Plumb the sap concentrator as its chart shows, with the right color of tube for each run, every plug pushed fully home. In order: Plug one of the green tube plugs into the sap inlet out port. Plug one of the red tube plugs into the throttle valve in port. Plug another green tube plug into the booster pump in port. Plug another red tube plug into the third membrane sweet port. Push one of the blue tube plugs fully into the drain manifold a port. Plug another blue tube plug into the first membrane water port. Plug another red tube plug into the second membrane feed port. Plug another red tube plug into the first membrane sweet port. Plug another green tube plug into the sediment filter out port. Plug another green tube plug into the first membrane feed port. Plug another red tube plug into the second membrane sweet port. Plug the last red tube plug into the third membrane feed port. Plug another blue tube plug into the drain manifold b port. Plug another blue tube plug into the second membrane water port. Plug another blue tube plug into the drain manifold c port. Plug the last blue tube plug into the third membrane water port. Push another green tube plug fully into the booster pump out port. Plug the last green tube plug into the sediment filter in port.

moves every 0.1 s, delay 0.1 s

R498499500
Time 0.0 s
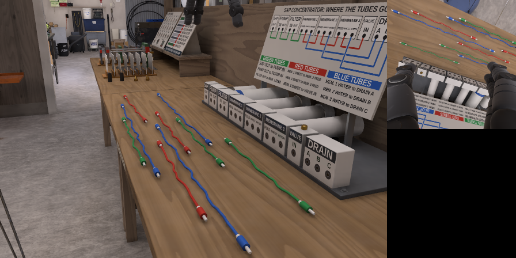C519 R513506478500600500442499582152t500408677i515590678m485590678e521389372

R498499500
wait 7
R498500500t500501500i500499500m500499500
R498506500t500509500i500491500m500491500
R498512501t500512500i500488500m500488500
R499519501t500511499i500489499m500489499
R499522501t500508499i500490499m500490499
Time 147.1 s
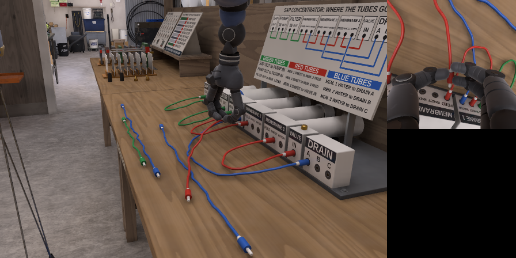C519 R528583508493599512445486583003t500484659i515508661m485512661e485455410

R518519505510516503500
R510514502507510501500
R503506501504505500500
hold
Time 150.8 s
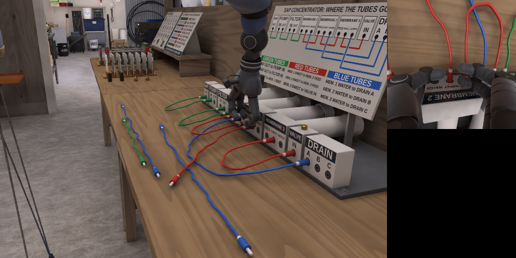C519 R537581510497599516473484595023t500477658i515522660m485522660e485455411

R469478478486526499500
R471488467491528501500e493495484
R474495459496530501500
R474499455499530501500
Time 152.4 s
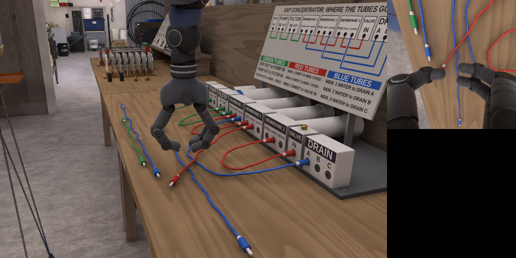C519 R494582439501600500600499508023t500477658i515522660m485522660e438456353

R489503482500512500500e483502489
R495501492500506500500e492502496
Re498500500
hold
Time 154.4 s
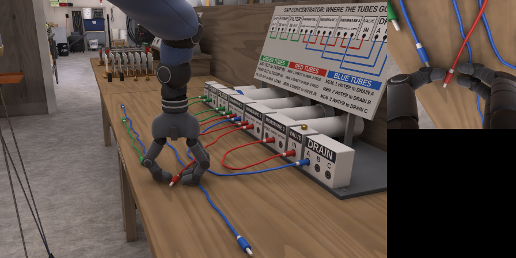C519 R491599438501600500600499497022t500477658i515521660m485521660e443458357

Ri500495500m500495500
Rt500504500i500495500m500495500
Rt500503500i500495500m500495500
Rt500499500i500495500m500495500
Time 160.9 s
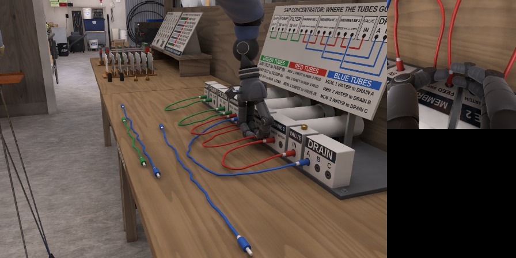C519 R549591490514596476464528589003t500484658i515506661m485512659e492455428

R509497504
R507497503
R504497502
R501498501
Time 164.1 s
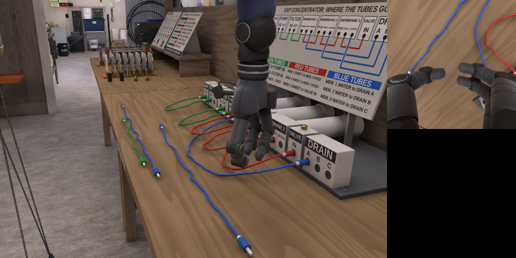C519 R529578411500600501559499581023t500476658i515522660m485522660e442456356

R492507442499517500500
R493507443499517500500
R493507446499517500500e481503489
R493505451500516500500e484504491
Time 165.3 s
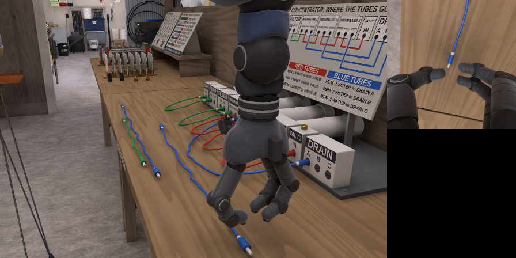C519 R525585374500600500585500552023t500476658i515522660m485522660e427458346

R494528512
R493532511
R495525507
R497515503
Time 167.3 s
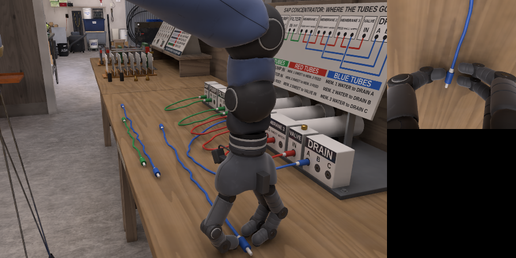C519 R523599378500600500586500551022t500477659i515522660m485522660e432458349

hold
Rt500505500i500495500m500495500
hold
Ri500494500m500495500
Rt500503500i500494500m500495500
Rt500503500i500494500m500495500
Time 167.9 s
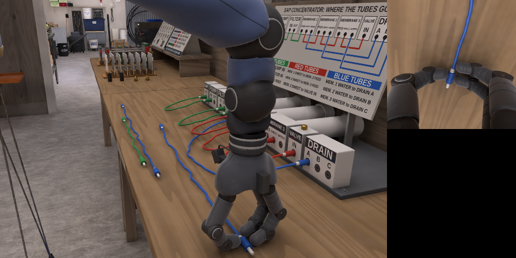C519 R523599378500600500586500551012t500482659i515516661m485517660e432458349

Rt500504499i500494499m500495499
Rt500499499i500494499m500500499
Ri500494499
Ri500494499
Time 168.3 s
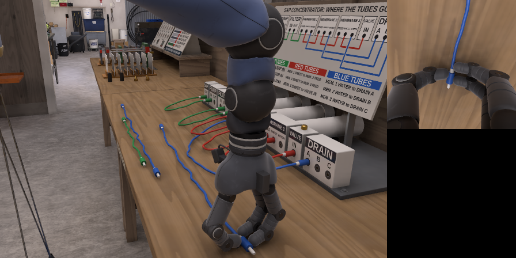C519 R523599378500600500586500551009t500482659i515512661m485515660e432458349

Ri500494499
Rt500502499i500498499
Rt500508496i500494496m500495498
Rt500514492i500490493m500490495
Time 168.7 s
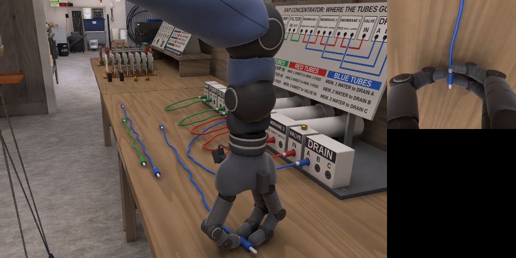C519 R523599378500600500586500551008t500481659i515509661m485515660e432458349

Rt500517490i500486491m500487493
R498493500t500516491m500487493
R498485500
R499479500t500515491i500485491
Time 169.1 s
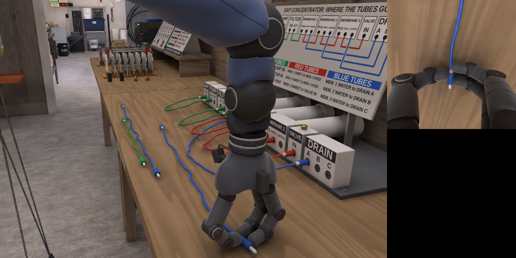C519 R523597378500600500586500551004t500485657i515509661m485514659e431457349

R499479501
R499485500
R499493500
hold
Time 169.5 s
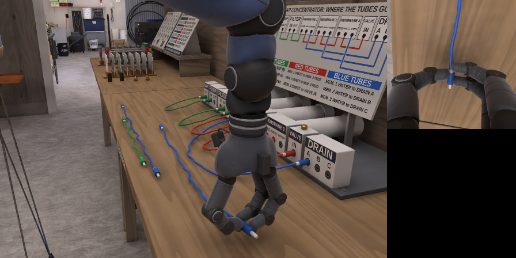C519 R523590378500600500586500550004t500485657i515509661m485514659e429457347

R499498501
hold
hold
R499497501500499500500
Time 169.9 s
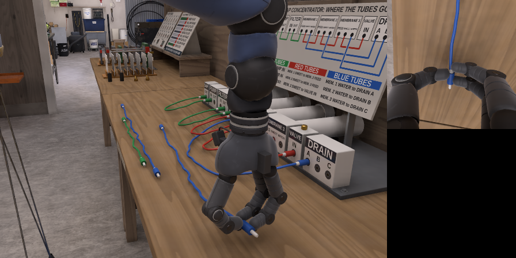C519 R523590378500600500586500551004t500485658i515508660m485514659e429457347

R503493507500497500500
R507487514500493500500
R513482523500488500500
R517479530500483500500
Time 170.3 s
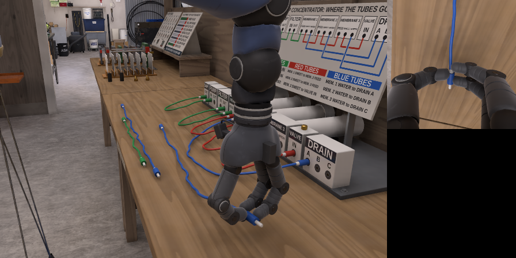C519 R526586384500600500580500560004t500485658i515508660m485514659e432457349

R520482535500478500500
R521488536500475500500
R521494537500474500500
R521497536500474500500e533499525
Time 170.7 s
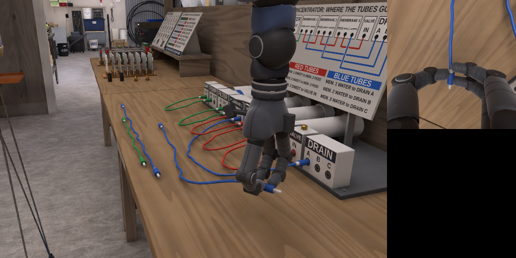C519 R536581400500600500553500585004t500485658i515508660m485514659e443456357

R520498535500473500500e532497526
R520498536501473500500e530497526
R521498535504474499500e526499524
R521498534507475499500e522499522
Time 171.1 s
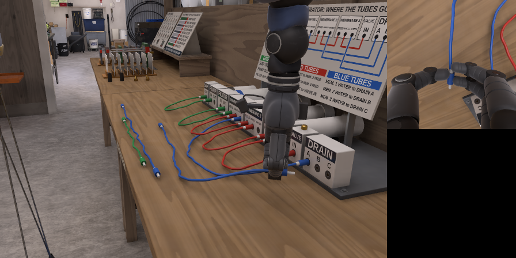C519 R546581416499600502515498599004t500485657i515508661m485514659e455455368

R521501532511476499500
R522505530515477501500
R521513523516478502500
R520519516515481502500
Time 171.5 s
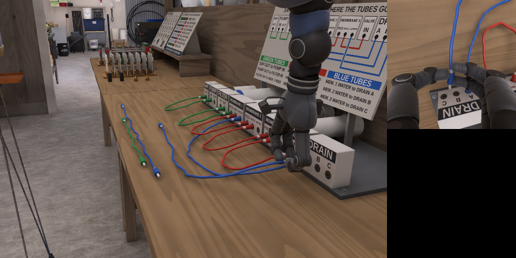C519 R556584429494598521479478595004t500485657i515509661m485514659e465456378

R515518508512487502500
R509512503507492502500
R502505500503496501500
hold
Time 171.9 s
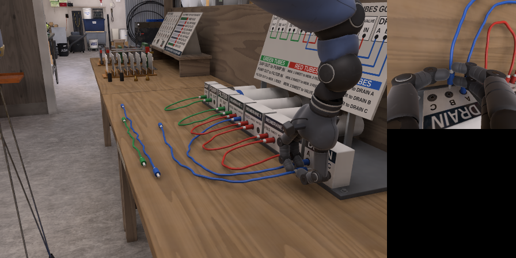C519 R561591432486594531467466588004t500485657i515509661m485514659e472460388

R497498500
hold
hold
hold
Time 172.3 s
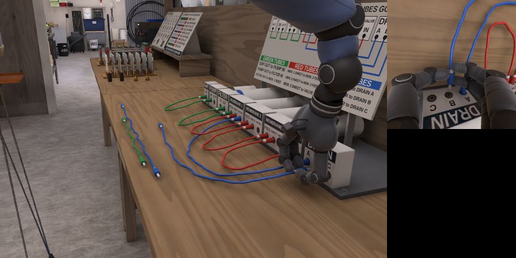C519 R561591432487594531467466588004t500485657i515509661m485514659e472460388

R499499500
hold
hold
hold
R504498502501500499500
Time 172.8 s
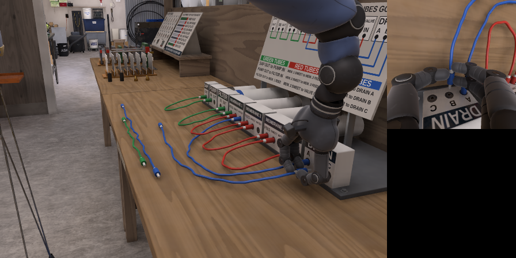C519 R561591432487594531467466588004t500485657i515509661m485514659e472460388

R508497503
R508497504500500499500
R506498503
R505498502
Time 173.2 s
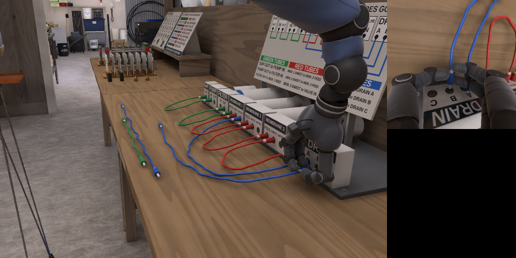C519 R565591433488594532466466588004t500485657i515509661m485514659e474461391

R506497502
R507497503e510501518
R508498504500500499500
R510497504
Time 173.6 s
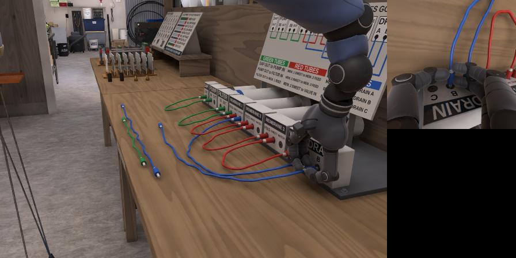C519 R567591433488594532466466588004t500485657i515509661m485514659e476460394

R511497504
R511497505
hold
R505498502
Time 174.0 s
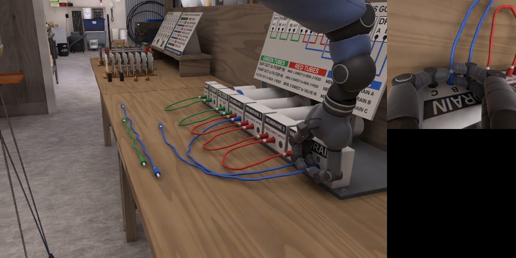C519 R569591434489594532466466588004t500485658i515509661m485514660e477461396

R502498501500500500500
R499499501
R497499500
R497498500
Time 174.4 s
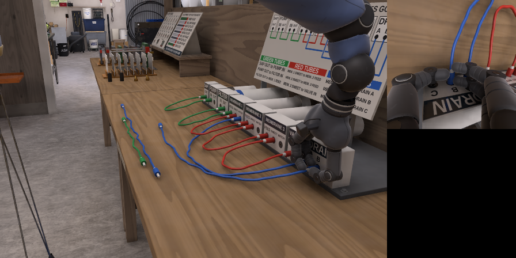C519 R569591434489594532466466588004t500485657i515509661m485514659e476460394

hold
R498498501
hold
Rt500515491m500487493
Rt500510494i500492493m500491495
R498498500500499500500t500500499i500503497m500501499
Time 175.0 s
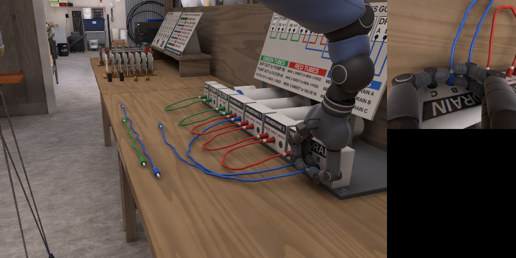C519 R569591434489594532466466588004t500485657i515509661m485514659e476460394

Rt500493501i500511499m500507500
Rt500492502i500512500m500508501
R497498500500499500500t500492502i500510500m500507501
R497497500t500497500i500504500m500503500
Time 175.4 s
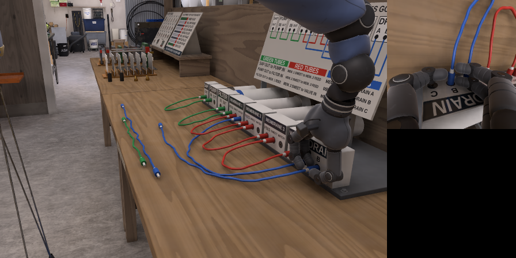C519 R568591434488594532465466587019t500478659i515520660m485520660e476460394

R495488497499500500500
R491479493497500499500m500499500
R485474494492495496500
R478473498486488494500
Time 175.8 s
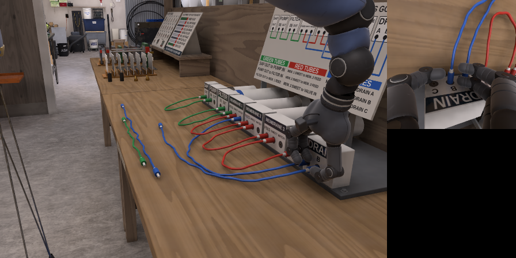C519 R566586431490595529463470588023t500477658i515522660m485522660e472456388

R470474507482483492500
R464476517482481491500
R461483530488480493500
R461492542494481497500e501494501
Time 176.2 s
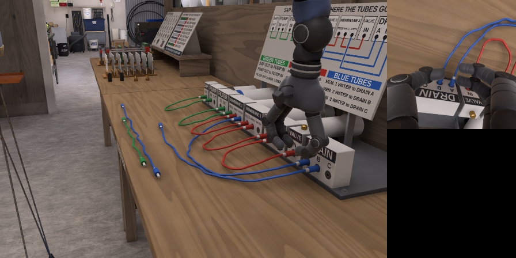C519 R553575436499600504439496580023t500477658i515522660m485521660e466451379

R461498548498482500500e506495507
R462498550500483501500e508497510
R461498549500483501500e509497511
R461498549500483501500
